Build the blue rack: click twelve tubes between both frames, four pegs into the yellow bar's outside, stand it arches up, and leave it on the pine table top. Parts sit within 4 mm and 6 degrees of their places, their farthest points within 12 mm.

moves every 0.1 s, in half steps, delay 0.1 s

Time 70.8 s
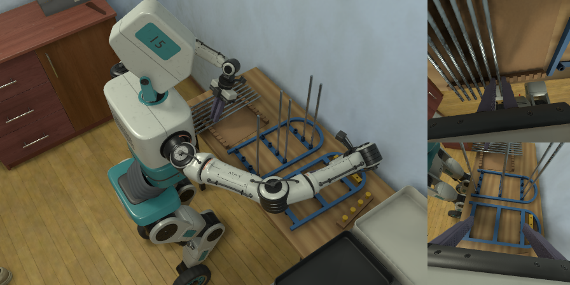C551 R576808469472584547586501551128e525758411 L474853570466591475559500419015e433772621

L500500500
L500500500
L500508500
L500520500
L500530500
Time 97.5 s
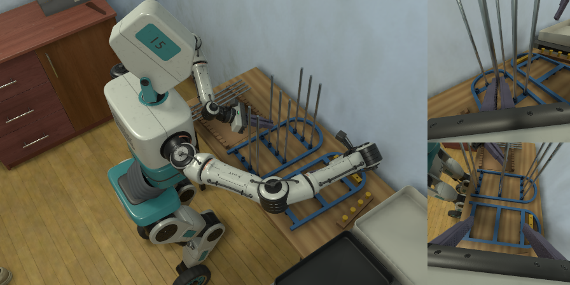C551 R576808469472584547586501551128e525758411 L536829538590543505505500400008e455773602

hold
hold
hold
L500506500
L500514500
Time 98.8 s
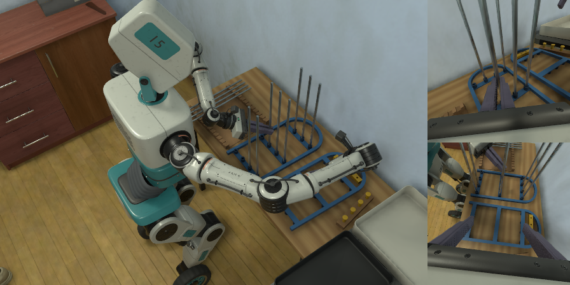C551 R576808469472584547586500551128e525758411 L536838538590543505505500400008e456779600

hold
L498512501500500504500
L500502500500500500510
L500500500500500500507
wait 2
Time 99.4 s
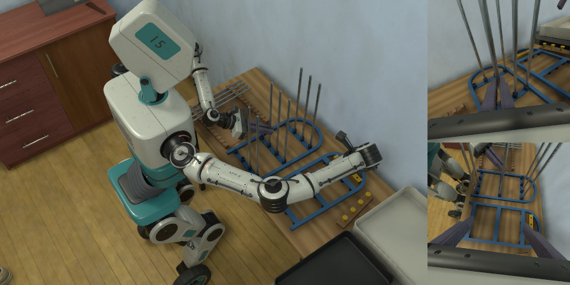C551 R576808469472584547586501551128e525758411 L536838538590542505505500400008e455779600

hold
hold
hold
hold
L486500500
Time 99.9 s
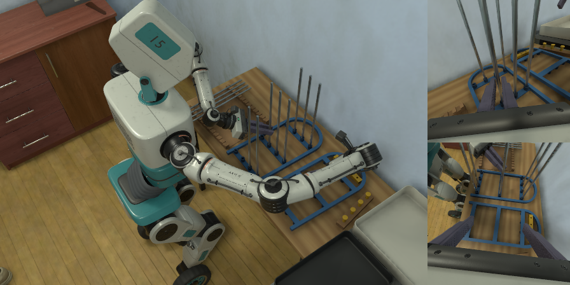C551 R576808469472584547586501551128e525758411 L536838538590543505505500400015e455779600

L471502502499500503500e495494508
L454504510496496509500e491488515
L444508520494494518500e481486526
L445512529491492524500e475482532
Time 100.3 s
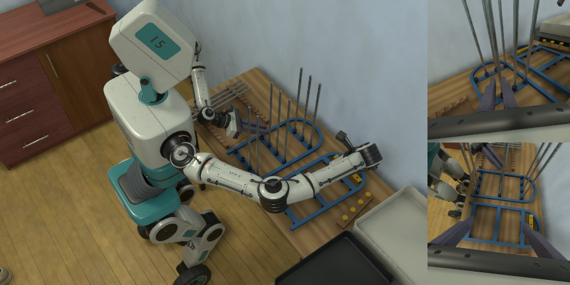C551 R576808469472584547586501551128e525758411 L529839539588547505507498400015e454778602

L449514536489492531500e470472535
L451514538488490533500e468464539
L450514541489490535500
L450514541489490535500
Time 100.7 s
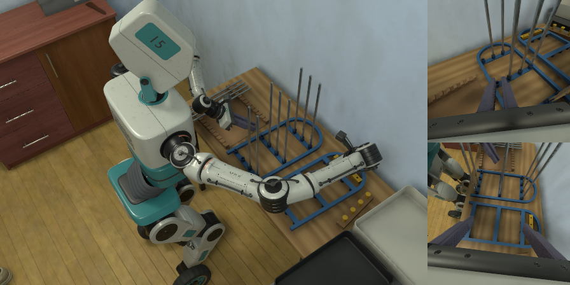C551 R576808469472584547586501551128e525758411 L517842547574567506515493401015e448773610

L449514539488490533500
L449514539488490533500
L449512539489490535500e464466525
L449512539489490535500e468468517
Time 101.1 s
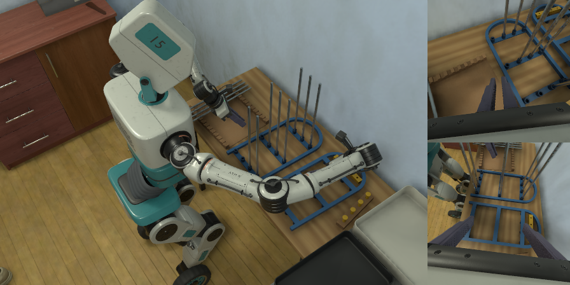C551 R576808469472584547586501551128e525758411 L506844556554584504524489404015e439767617

L448512537489488535500
L448512537489488535500
L448510537489490535500
L447510536489490535500
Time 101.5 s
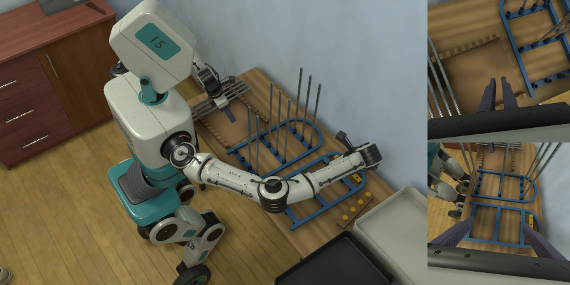C551 R576808469472584547586501551128e525758411 L494847564530595500535489407015e431761622

L447508536488488533500
L448508537488488533500
L447508536489490535500
L446506534489490535500e487500506
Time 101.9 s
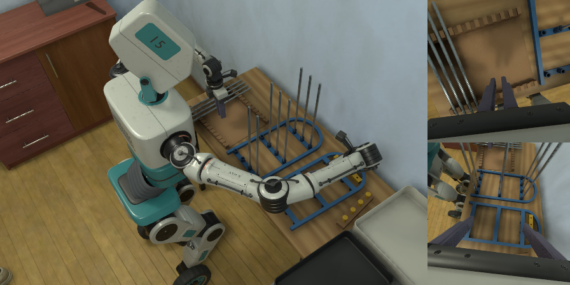C551 R576808469472584547586501551128e525758411 L482848572505600492546490412015e425762625

L447506536488490533500
L447506536488490533500
L448508534489490535500
L456508532490492530500
